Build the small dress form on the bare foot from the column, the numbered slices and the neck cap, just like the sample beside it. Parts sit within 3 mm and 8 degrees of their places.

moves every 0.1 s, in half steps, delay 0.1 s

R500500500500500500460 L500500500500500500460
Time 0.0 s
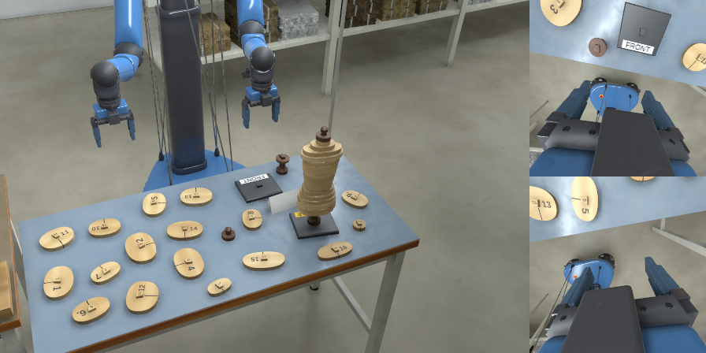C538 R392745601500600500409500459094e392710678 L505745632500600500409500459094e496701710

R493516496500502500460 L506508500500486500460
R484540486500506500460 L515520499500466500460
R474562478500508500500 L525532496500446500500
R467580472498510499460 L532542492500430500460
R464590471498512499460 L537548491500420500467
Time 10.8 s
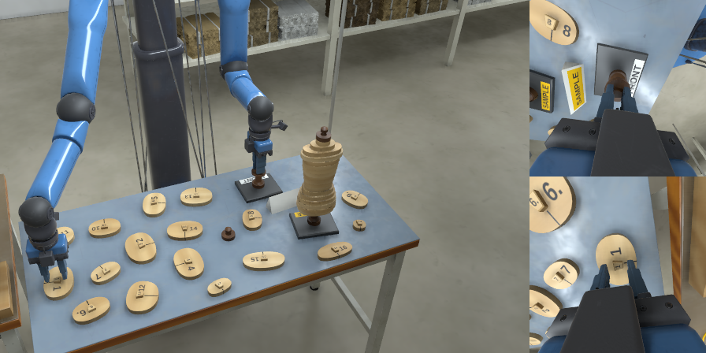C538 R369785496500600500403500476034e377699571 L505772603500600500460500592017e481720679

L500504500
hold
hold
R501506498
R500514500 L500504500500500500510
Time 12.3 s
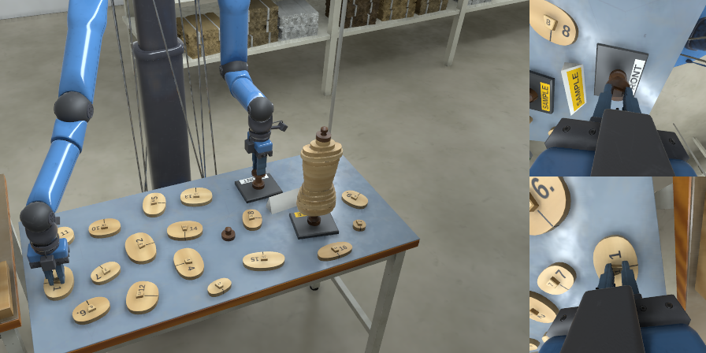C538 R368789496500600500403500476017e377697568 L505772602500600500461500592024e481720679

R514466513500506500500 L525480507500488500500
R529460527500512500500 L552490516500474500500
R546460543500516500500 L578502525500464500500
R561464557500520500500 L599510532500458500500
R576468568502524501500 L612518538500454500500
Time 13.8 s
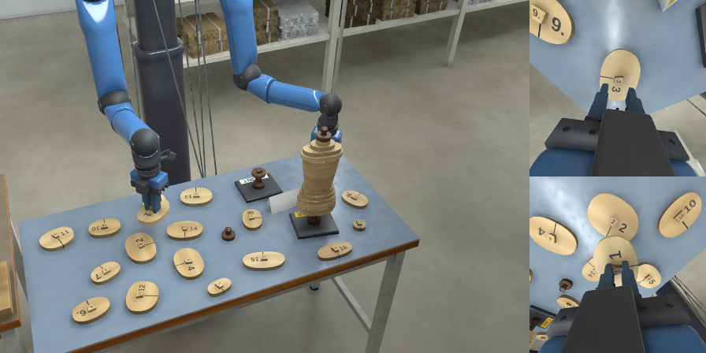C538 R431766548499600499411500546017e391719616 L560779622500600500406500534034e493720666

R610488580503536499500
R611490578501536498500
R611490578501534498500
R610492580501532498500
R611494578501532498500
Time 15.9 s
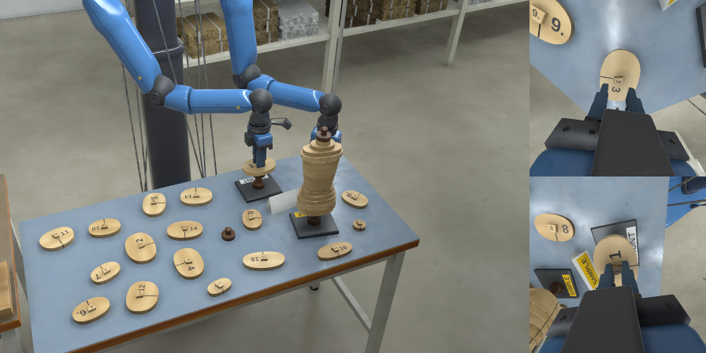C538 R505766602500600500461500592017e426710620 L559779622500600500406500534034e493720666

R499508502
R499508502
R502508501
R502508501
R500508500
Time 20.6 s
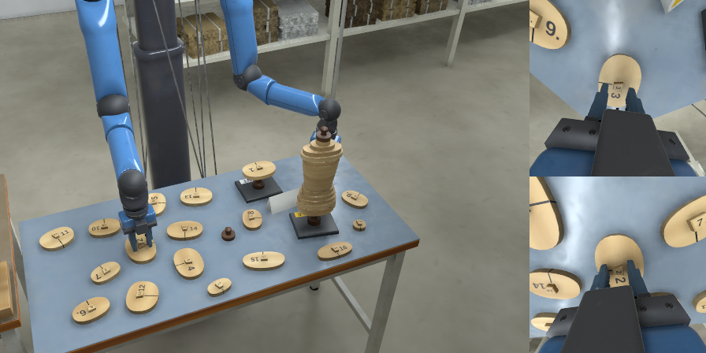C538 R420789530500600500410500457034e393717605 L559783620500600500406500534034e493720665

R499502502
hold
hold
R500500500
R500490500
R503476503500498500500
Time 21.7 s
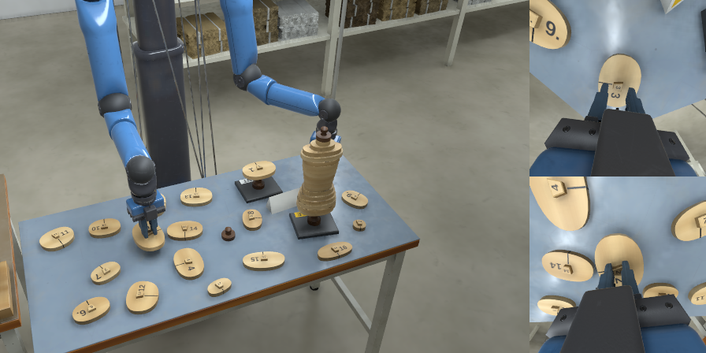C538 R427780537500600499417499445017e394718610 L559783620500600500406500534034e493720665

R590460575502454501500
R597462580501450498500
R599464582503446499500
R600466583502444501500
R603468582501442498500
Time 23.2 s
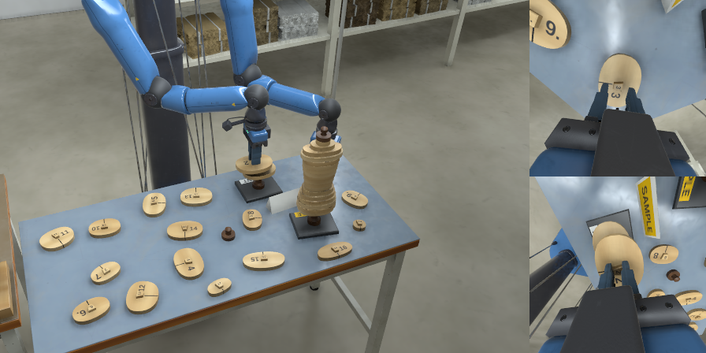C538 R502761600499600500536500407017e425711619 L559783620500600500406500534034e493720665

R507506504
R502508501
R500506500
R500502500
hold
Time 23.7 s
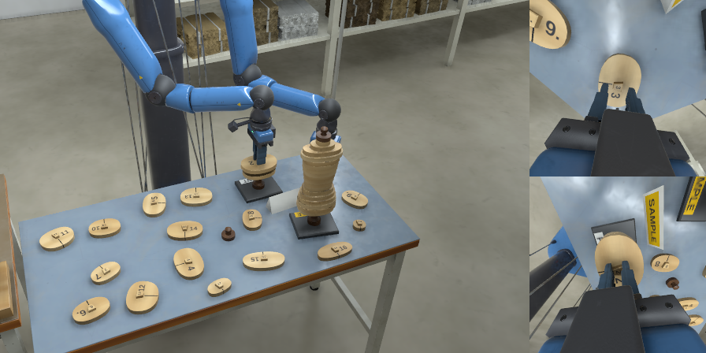C538 R505763602499600500539500408017e427710620 L559783620500600500406500534034e493720665

hold
R500502500 L500502500
R499506502 L500506500
R501508503 L500508500
R499510502 L500508500
R500510500 L500508500
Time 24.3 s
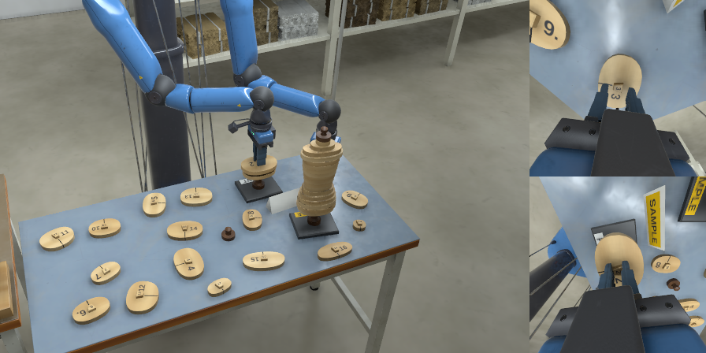C538 R505764602499600500539500408017e427710620 L559784620500600500406500534034e494720665

R500510500 L500510500
R500508500 L500508500
hold
hold
R498500499500500500510 L499512502
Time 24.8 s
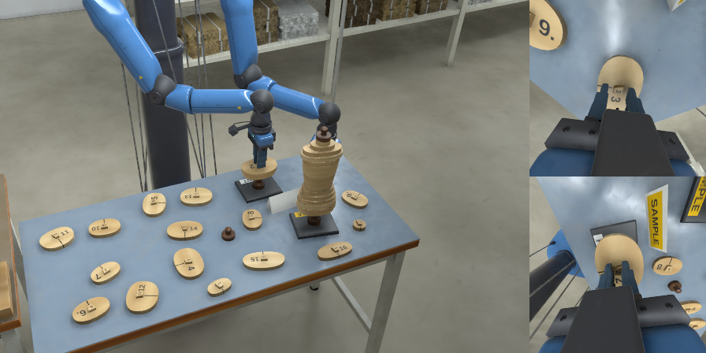C538 R505766602500600500539500408017e427710620 L559786620500600500406500534034e494720665

R500498500500500500506 L499520502500500500466
R500498500 L500514500
hold
hold
hold
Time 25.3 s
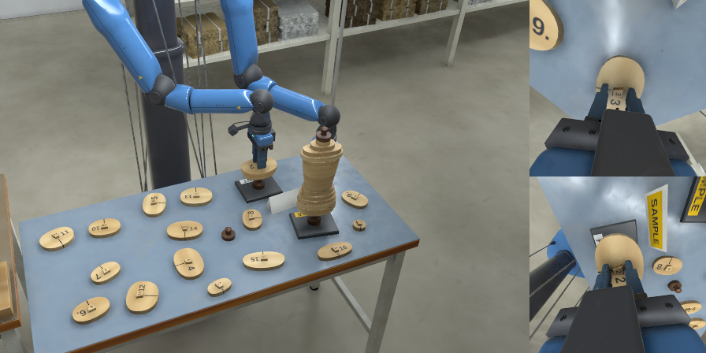C538 R505766603500600500539500408023e427710620 L559789620500600500406500534034e494720665

hold
R502498501500498500511 L500500500
R500486500 L500490500
R497476497500502500500 L498476499500498500500
R488478479500510500500 L488460498500482500500
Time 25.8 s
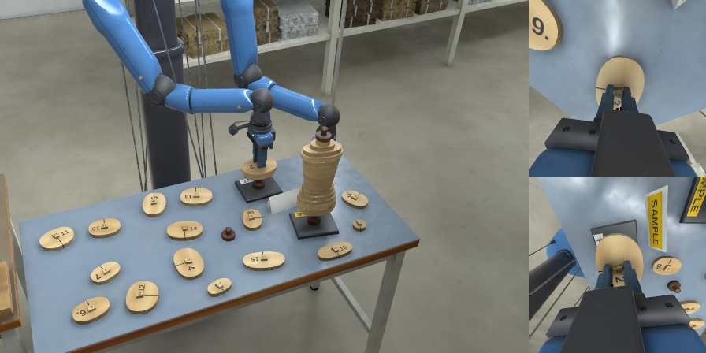C538 R505765603500600500540500408023e427710620 L559788620500600500406500534017e494720665

R476484460500520500500 L476450496500462500500
R464492439500530500500 L466444495500444500500
R453498422500538500500 L456440491500430500500
R445508409500544500500 L445438487500418500500
R441516400500550500500 L436436484499410502500
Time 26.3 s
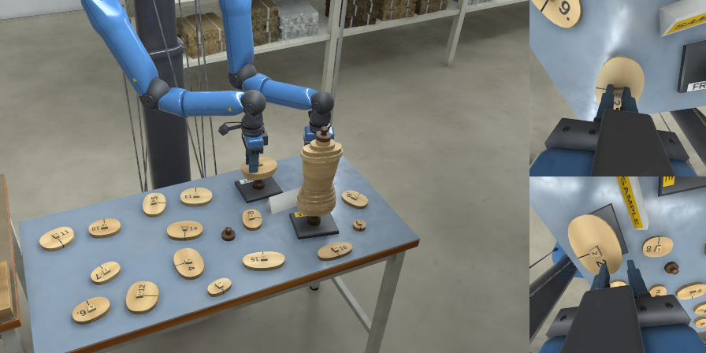C538 R497761589500600500518500402034e422711616 L552774619501600500400501493017e489720668

R440522397500552500500 L428442482499406502500
R440524399500552500500 L425450478499406502500
R443526402497552501500 L424460476499408502500
R446528405497554501500 L421470473499412502500
R446530405498554499500 L419480470499414502500
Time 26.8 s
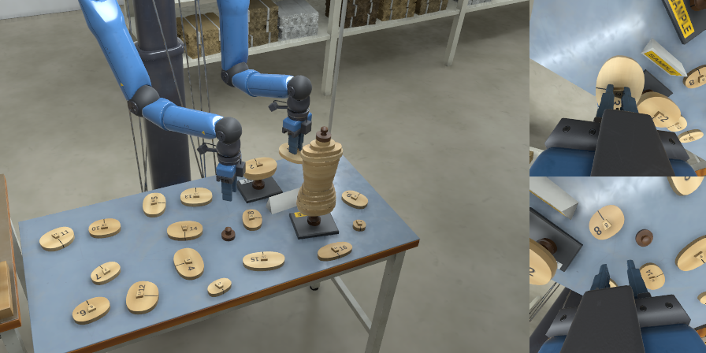C538 R481768561500600500469500405034e416712607 L532759614501600500443500418017e483721673

R446532405500552500500 L420488468499416502500
R444532405500552500500 L422494469499418502500
R440532397498554499500 L426502468497424501500
R438534396497552501500 L438508472497436501500
R445532407499546502500 L458506481499456502500
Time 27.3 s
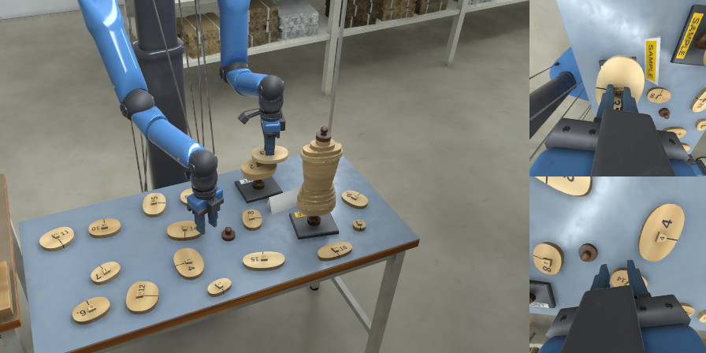C538 R465777534500600500425501433034e414708594 L511756605501600500519500402017e482721676

R457526422500538500500 L478506490499476502500
R473516449498524499500 L492510497
R485506476497510501500 L498510499
R494500492497504501500 L499506502500500500500
hold
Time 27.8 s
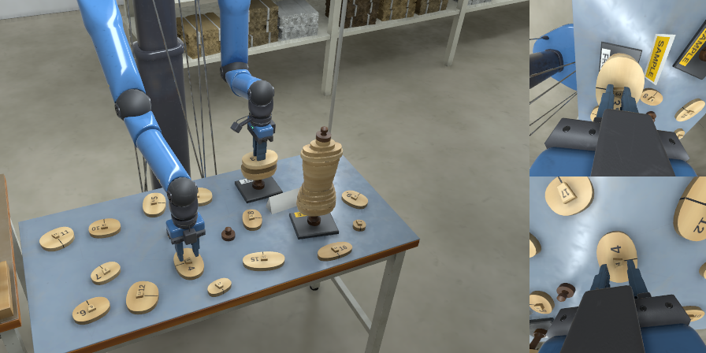C538 R455783516500600500409500458034e415701581 L505759602500600500540500408017e482721677

hold
hold
R500502500
R502504501 L499504497
R501506503 L497508497
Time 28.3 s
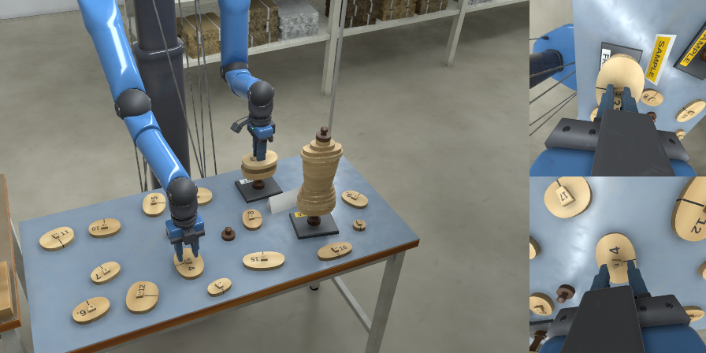C538 R455783515500600500409500459034e415700580 L504759603500600500540500408017e482721677

R501508503 L498510499
R502510501 L500510500
R500508500 L500510500
R500508500 L500510500
R499508502 L500506500
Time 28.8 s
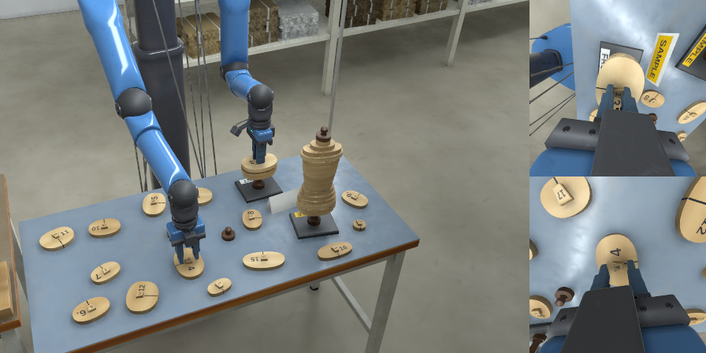C538 R455785515500600500409500459034e415700580 L504762602500600500540500408017e482720677

L500502500
R500500500
hold
hold
hold
R500510500 L500500500500500500510
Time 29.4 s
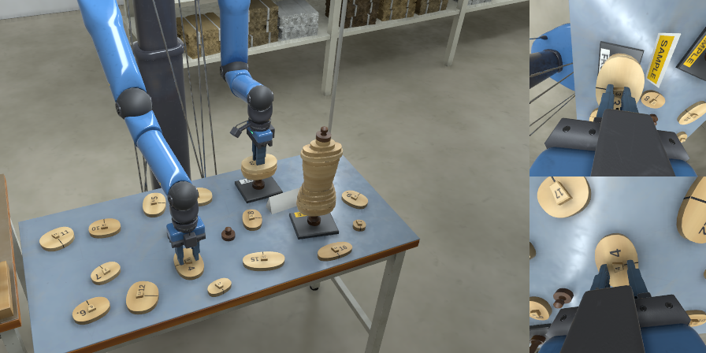C538 R455786516500600500409500459034e416699579 L504763602500600500540500408017e482720677

R500520500500500500466 L500498500500500500506
R500514500
hold
hold
hold
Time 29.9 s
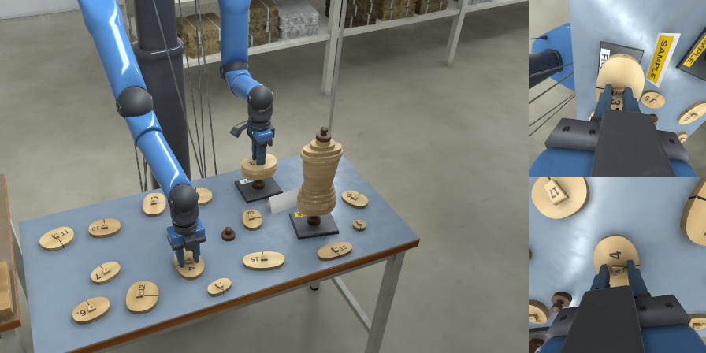C538 R455789515500600500409500459029e417697577 L504763602500600500540500408023e482720677

hold
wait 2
R500502500 L500498500500500500511
R499492502 L500486500
R501478504 L504476501500502500500
R514462522500510500500 L525480507500512500500
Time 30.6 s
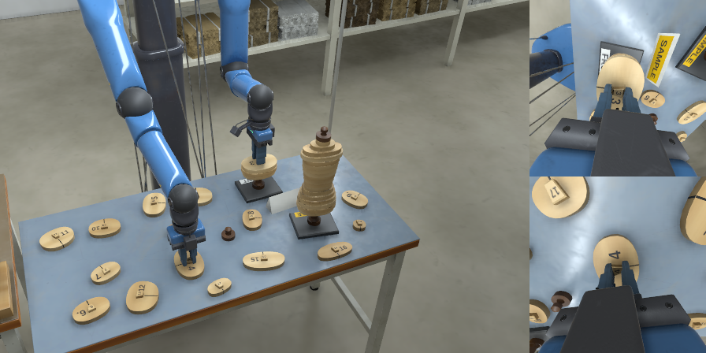C538 R455788516500600500409500459017e416698578 L504761602500600500540500408023e482721677

R527452543500524500500 L549488511500524500500
R539448564500534500500 L573498516500536500500
R549444580502544501500 L592508521501544498500
R557442593502552501500 L609520522501552498500
R562442602501558498500 L616532525501556498500
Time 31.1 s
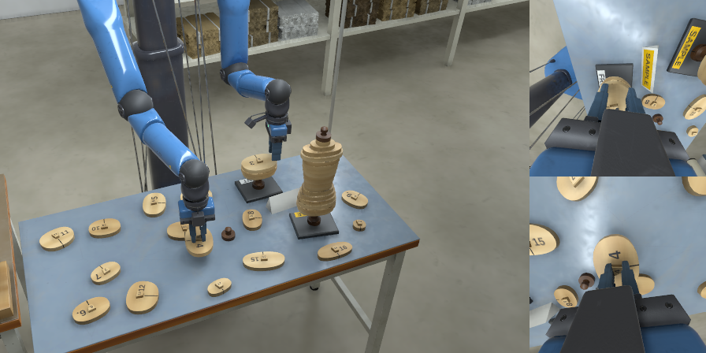C538 R463775529500600499401500483017e414707592 L520759606500600500514500401034e483721674

R564444604503562499500 L621540524501558498500
R565448607502564501500 L622544527501558498500
R565454611502566501500 L616546525501556498500
R565458613503568499500 L608546524501552498500
R565462613503566499500 L592540521501544498500
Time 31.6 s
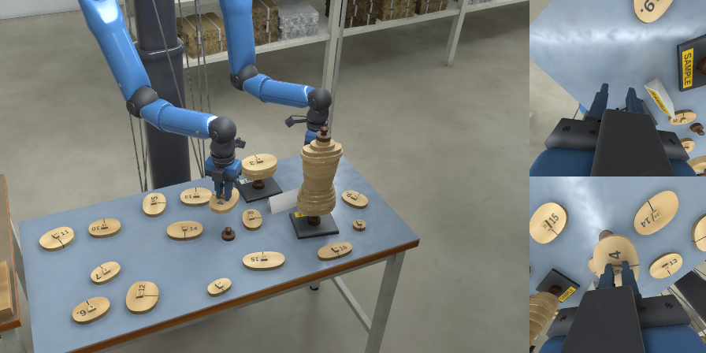C538 R481760558500600499409500541017e417712605 L552771613499600500461499408034e492720665

R565470613500560500500 L573532515501536498500
R565478613500556500500 L548520508501524498500
R559486611502550501500 L524510504501512498500
R553496599503540499500 L508504503
R544502583501532498500 L502500501
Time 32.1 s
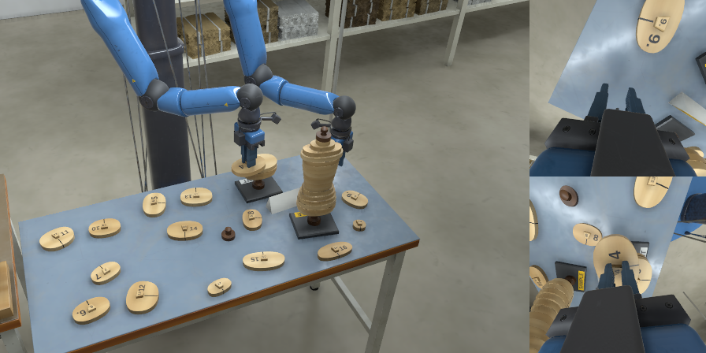C538 R498753589499600499445500583017e424710615 L570778616499600500436500423034e503718660

R528504554501522498500
R514504528500510500500
R505508510
R503510503
R500506500501500498500
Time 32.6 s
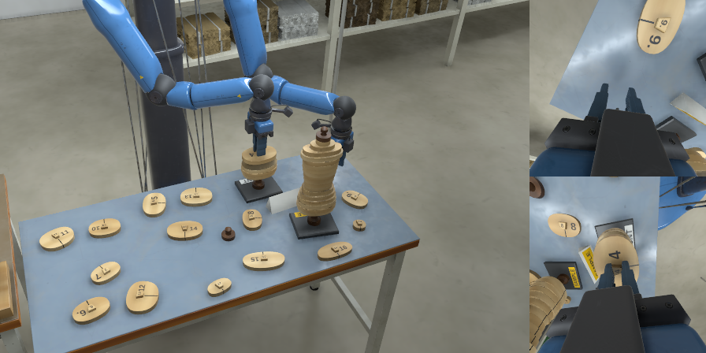C538 R505755602500600499460500592017e428709620 L570778617500600500436500423034e503718660

hold
hold
hold
R500502500
R502506501
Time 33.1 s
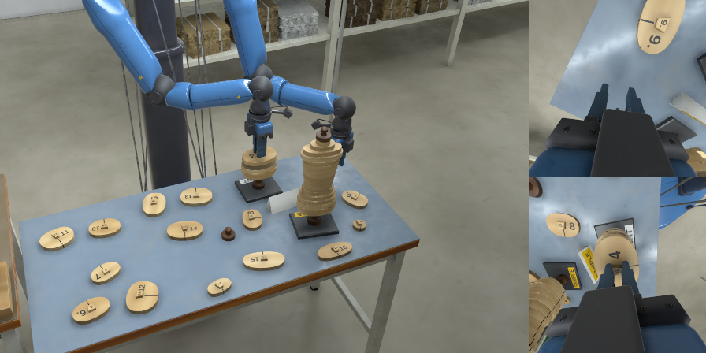C538 R505756602500600500460500592017e427709620 L570778616500600500436500423034e503718660

R503510499
R501510498
R500510500
R499510502
R499510502
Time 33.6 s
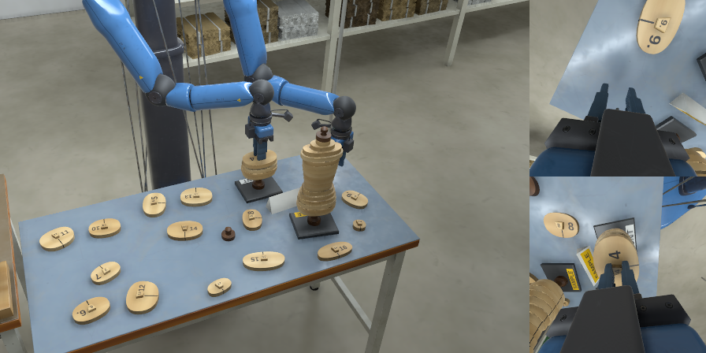C538 R505759602500600500460500592017e427709620 L570778616500600500436500423034e503718660

hold
hold
R500500500500500500510
R500498500500500500506
hold
hold
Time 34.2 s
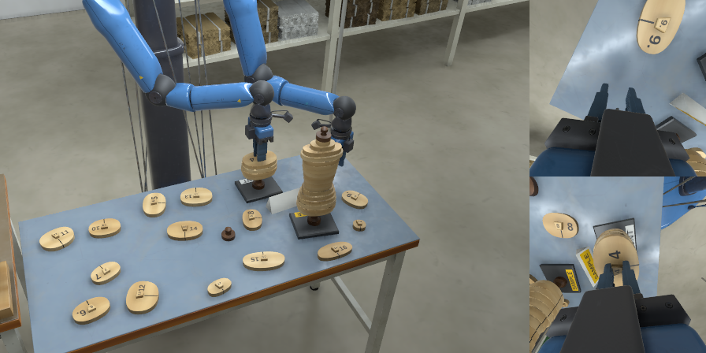C538 R505759602500600500460500592026e427709620 L570778616500600500436500423034e503718660

hold
R500496500500500500511
R500486500
R496478499
R474480491500494500500
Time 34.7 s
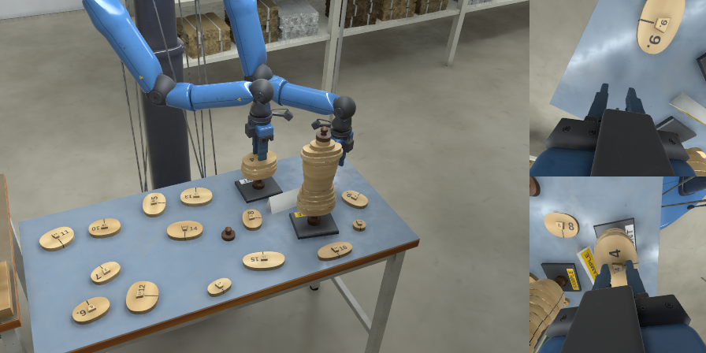C538 R505757602500600500460500592034e428709620 L570778616500600500436500423034e503718660

R450488481500484500500
R425498472500474500500
R405508468500468500500
R390520464500460500500
R382530462499454502500
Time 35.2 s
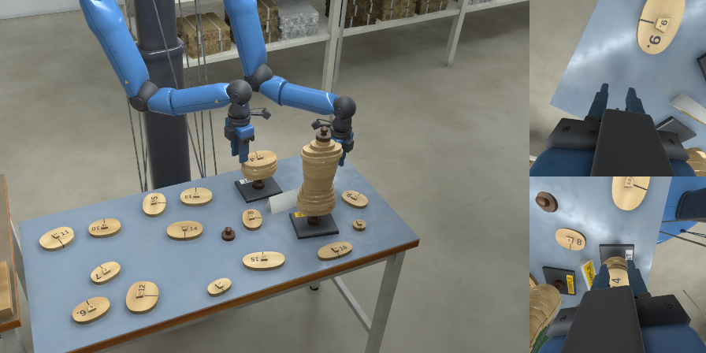C538 R486756595501600500441501581034e414715620 L570778616500600500436500423034e503718660

R380538463499450502500
R378542467499444502500
R378546469499442502500
R379552469499440502500
R381556472500440500500
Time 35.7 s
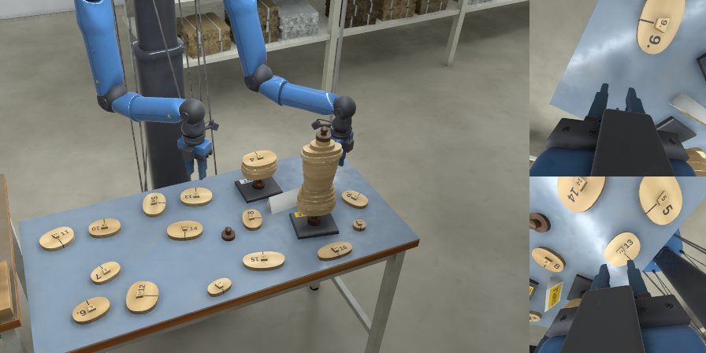C538 R452768585500600500408500540034e388721627 L570778616500600500436500423034e503718660

R384556473500444500500
R394552476497450501500
R410546480497458501500
R438532485499472502500
R467518491499486502500
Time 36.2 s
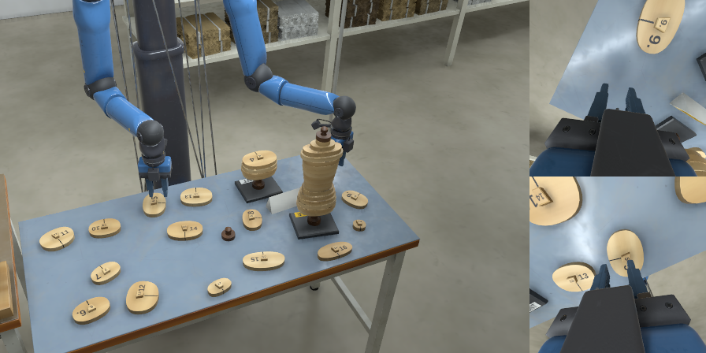C538 R424781579501600501400501494034e375719641 L570778617500600500436500423034e503718660

R487508495497494501500
hold
hold
hold
hold
R500516500
